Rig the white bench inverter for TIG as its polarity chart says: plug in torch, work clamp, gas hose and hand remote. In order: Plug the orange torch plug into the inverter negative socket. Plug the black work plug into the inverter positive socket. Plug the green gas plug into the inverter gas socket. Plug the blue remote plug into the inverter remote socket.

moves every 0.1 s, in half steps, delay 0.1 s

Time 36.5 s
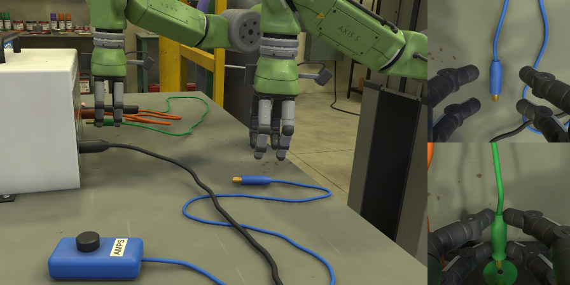C518 R447555454494600498528500404005t519490645i518511645m482512646r482487646e516510491 L525553410496600499503499400037t519526646i518473646m482474647r482526647e599516423

R494500500499496502500
R494500500500496500500
R493496498
R493498498
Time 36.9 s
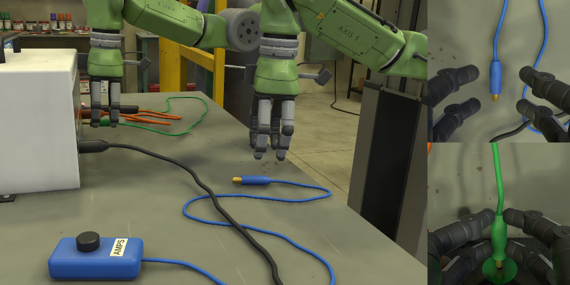C518 R445556453493600498530500404005t519490645i518511645m482512646r482487646e515510491 L525553410496600499503499400037t519526646i518473646m482474647r482526647e599516423

R493498498
R491498498
R491498498
R489498499
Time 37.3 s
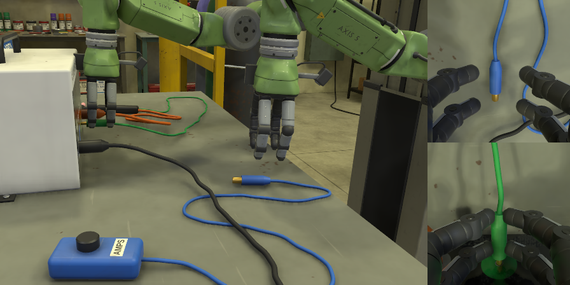C518 R443556453494600498530500405005t519490645i518511645m482512646r482487646e513509490 L525553410496600499503499400037t519526646i518473646m482474647r482526647e599516423

R489498499
R489498497
R487498497
R485498498
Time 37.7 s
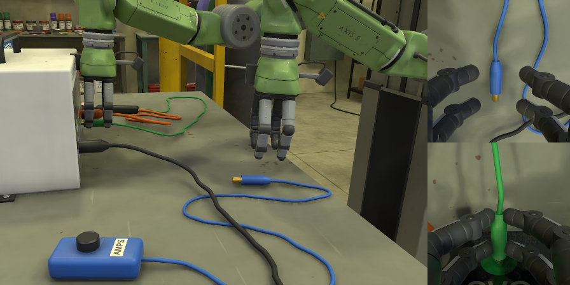C518 R442556452494600498530500404005t519490645i518511645m482512646r482487646e512508490 L525553410496600499503499400037t519526646i518473646m482474647r482526647e599516423

R482498496
R482498496
hold
hold
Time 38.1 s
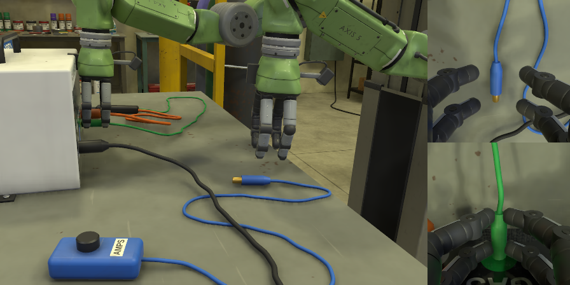C518 R441556452494600498530500404005t519490645i518511645m482512646r482487646e510507489 L526553410495600499503499400037t519526646i518473646m482474647r482526647e599516423

hold
hold
R496498501t500513494i500481491m500479490r500521490 L490524501t500499500i500501500r500499500
R501498502t501500500i500499500m500499500r500501500 L480546503t500493498i500511497m500511497r500489497
Rt500499500i500501500m500501500r500499500 L480560503501500498500t500498500i500502500m500502500r500498500
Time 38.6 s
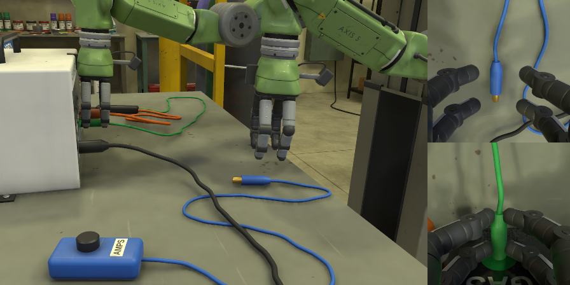C518 R441555452494600498530500405006t519490646i518511645m482512646r482487647e510507489 L525554410496600499503499400037t519526646i518474646m482474647r482526647e599517423

R505496503t500499500i500501500m500501500r500499500 L486558504t500495499i500507499m500507499r500493499
R514476507t499499499i500501499m500501499r500499499 L495546503t500487496i500518494m500518494r500482494
R527454516t500498499i500502499m500502499r500498499 L501530504t500498500i500503500m500503500r500497500
R546442540t500491500i500509500m500508499r500492499 L505514503t500504502i500495502m500494502r500506502
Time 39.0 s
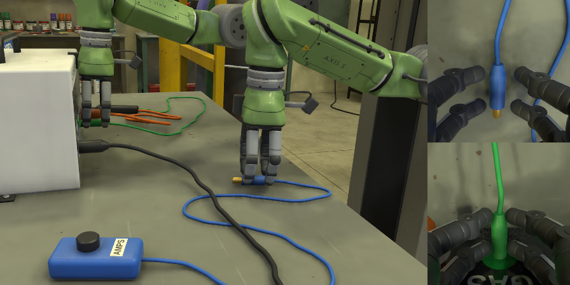C518 R441554452494600498530500405010t519488646i518514646m482515647r482485647e512507490 L521566411497600500503500400020t519519645i518483645m482483645r482517645e597523423

R563448566t500486501i500514501m500513500r500487500 L505508503t500509503i500488504m500489504r500511504
R572458585t499487501 Lm500491502r500508502
R572468593m500507501 Lm500497500r500503500
R565474591 L502502499t500503501i500495501
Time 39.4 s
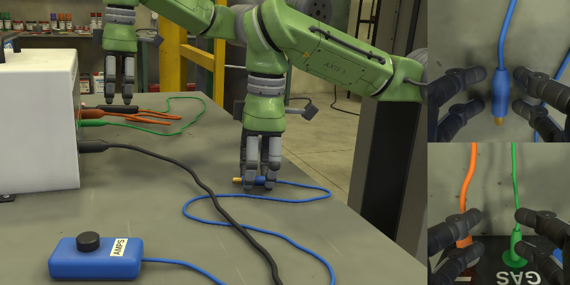C518 R452543464492600497530500405034t519475646i518525646m482525646r482475646e522508497 L521568411497600500503500400025t519521646i518480646m482477647r482522647e597524423

R557476582 Lm500501500r500499500
R543482563e550474532 Li500495501e502504499
R530488542 Lt500503501
R516494523 Li500495502
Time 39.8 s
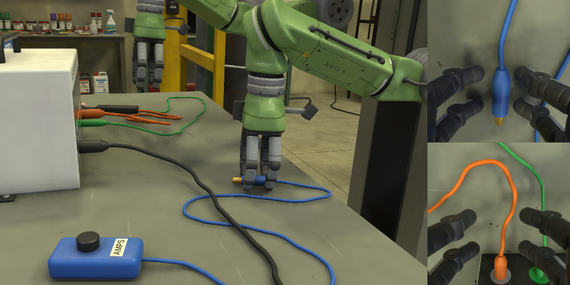C518 R463539479492600497530499405039t518472646i518527646m482528647r482472646e535506507 L521568411497600500503500400027t519522646i518479646m482477646r482523646e597525423

Lt500503501
hold
hold
R507498502 Lt500499501i500500501m500503500r500497500
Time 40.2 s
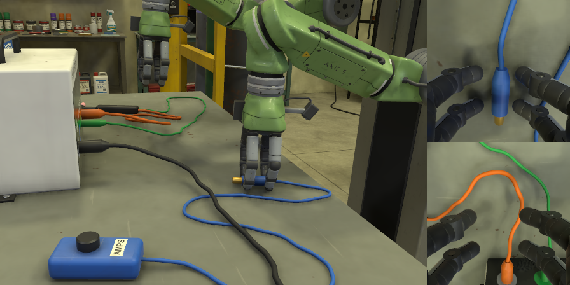C518 R466538483493600498530500405039t518472646i518527646m482528647r482472646e537505508 L521568411497600500503500400029t519523646i518477646m482477647r482522647e597525423

R513498503 Lt500496500i500504500m500505500r500495500
R511498503 Lt500495500m500505500r500495500
R507496502e502506499 Lt500494500i500505500m500505500r500495500
R507478502 Lt500495500i500505500m500505500r500495500
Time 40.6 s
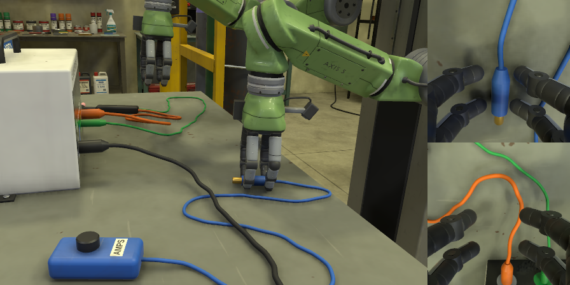C518 R467538483493600498530500405039t518472646i518527646m482528647r482472646e539505508 L521568411497600500503500400025t519520647i518479646m482481647r482519647e597525423

R506460500 Lt500495500i500505500m500505500r500495500
R486448493 Lt500494500i500505500m500505500r500495500
R462454487 Lt500495500i500505500m500500499r500500499
R453476485 Lt500495500i500505500m500500499r500500499
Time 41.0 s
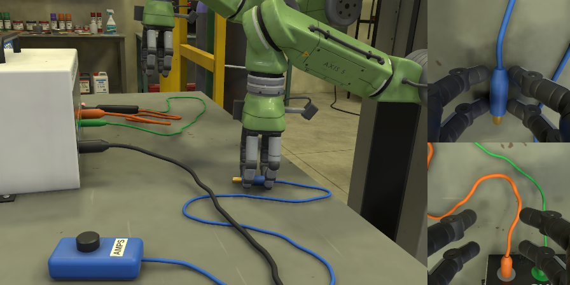C518 R467531483493600498530500405039t518472646i518527646m482528647r482472646e537500508 L521568411497600500503500400014t519515647i518484646m482484647r482515647e597525423

R464506489 Lt500498500i500501500m500504499r500496499
R500534500 Lt500488495i500515494m500519493r500481493
R536548509 L502500501t499479488i500529484m500533483r500468483
R547542513 L503482503t499473484i500538476m500540475r500460475
